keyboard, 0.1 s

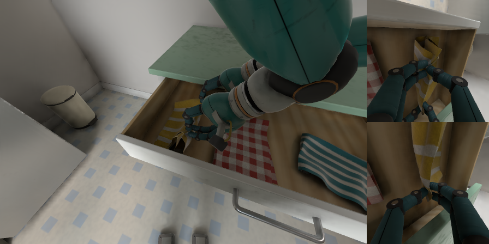R 79 284 325, -56 78 29, -75 -62 21, 0, tips 0 -8 143, 12 8 145, -12 9 146. L 21 269 190, -52 82 24, -76 -57 31, 0, tips 0 5 143, 12 -8 145, -12 -7 145. Base. Head 0 52. Camera 1038, 0 78 62, 100 0 0

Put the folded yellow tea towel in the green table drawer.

R> d3 f3 s1 j1 L> d2 f3 s1 j1
